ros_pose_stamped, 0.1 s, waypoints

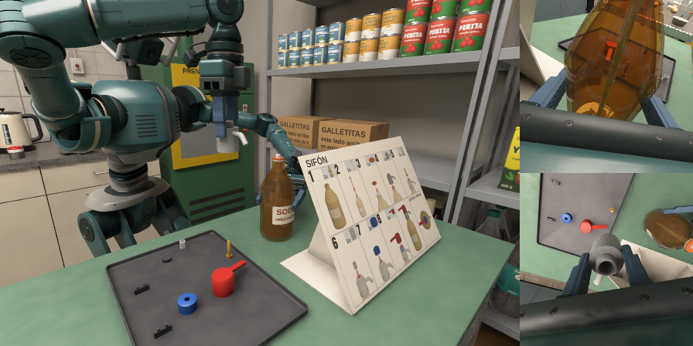R 495 -185 313, 0 -1 -100, -15 99 -1, 43. L 533 -12 98, 4 -97 -25, -100 -4 -1, 92. Base. Camera 783 -618 382, -43 86 -29, 89 45 1
right_pose: {position: {x: 0.4948, y: -0.1852, z: 0.3129}, orientation: {x: -0.077, y: 0.997, z: -0.003, w: 0.001}}
right_gripper: {position: 0.0426}
left_pose: {position: {x: 0.5325, y: -0.0117, z: 0.0979}, orientation: {x: 0.567, y: -0.550, z: 0.445, w: 0.421}}
left_gripper: {position: 0.0923}
base: {forward: 0.0000, left: 0.0000, turn_left: 0.000}

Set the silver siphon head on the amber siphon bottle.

right_pose: {position: {x: 0.4831, y: -0.1468, z: 0.3501}, orientation: {x: -0.295, y: 0.955, z: -0.003, w: 0.001}}
right_gripper: {position: 0.0327}
left_pose: {position: {x: 0.5324, y: -0.0106, z: 0.0986}, orientation: {x: 0.570, y: -0.547, z: 0.445, w: 0.422}}
left_gripper: {position: 0.0823}
base: {forward: 0.0009, left: 0.0002, turn_left: 0.000}
